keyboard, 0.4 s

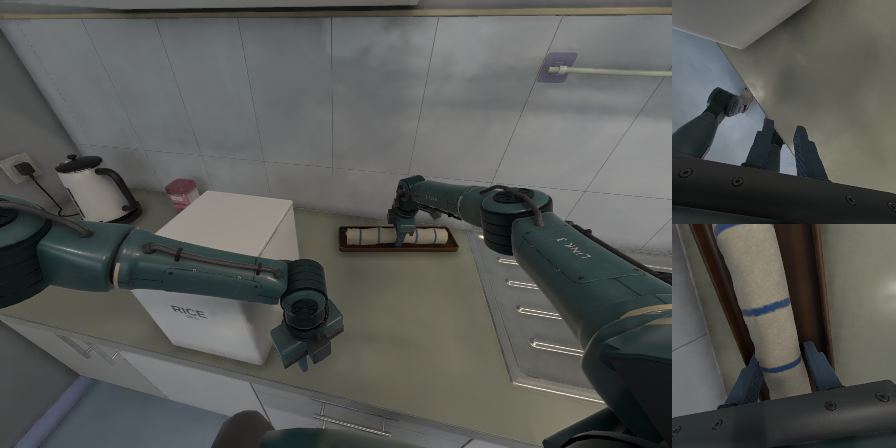R 198 533 625, 0 97 24, 0 24 -97, 48. L -46 489 220, -1 100 0, 83 1 56, 26. Base. Camera 561, 0 61 79, 100 0 0

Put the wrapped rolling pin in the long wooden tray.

R> r23 s7 z32 L> z34
